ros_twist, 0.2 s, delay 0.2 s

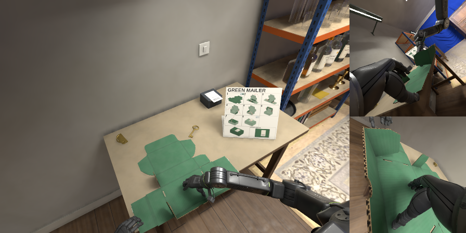R 489 -33 794, 1 0 -100, 77 63 1, 81, tips 12 -11 103, 18 89 104, 3 90 105, -11 90 102, -24 88 86. L 465 262 812, 25 -66 -71, -25 66 -70, 53, tips 13 -7 105, 18 -72 105, 3 -72 105, -10 -73 102, -23 -75 92. Base. Camera 145 184 1672, 67 -30 -68, -47 -88 -8

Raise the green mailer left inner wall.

right_twist: {linear: {x: 0.000, y: 0.000, z: 0.000}, angular: {x: 0.00, y: 0.00, z: 0.00}}
right_gripper: {position: 0.081}
right_thumb: {thumb_x: 0.000, thumb_y: 0.000, thumb_z: 0.000}
right_index: {index_x: 0.000, index_y: 0.000, index_z: 0.000}
right_middle: {middle_x: 0.000, middle_y: 0.000, middle_z: 0.000}
right_ring: {ring_x: 0.000, ring_y: 0.000, ring_z: 0.000}
right_little: {little_x: 0.000, little_y: 0.000, little_z: 0.000}
left_twist: {linear: {x: 0.012, y: -0.084, z: 0.015}, angular: {x: 0.00, y: 0.00, z: 0.00}}
left_gripper: {position: 0.053}
left_thumb: {thumb_x: 0.000, thumb_y: 0.000, thumb_z: 0.000}
left_index: {index_x: 0.000, index_y: 0.000, index_z: 0.000}
left_middle: {middle_x: 0.000, middle_y: 0.000, middle_z: 0.000}
left_ring: {ring_x: 0.000, ring_y: 0.000, ring_z: 0.000}
left_little: {little_x: 0.000, little_y: 0.000, little_z: 0.000}
cmd_vel: {linear: {x: 0.000, y: 0.000}, angular: {z: 0.00}}
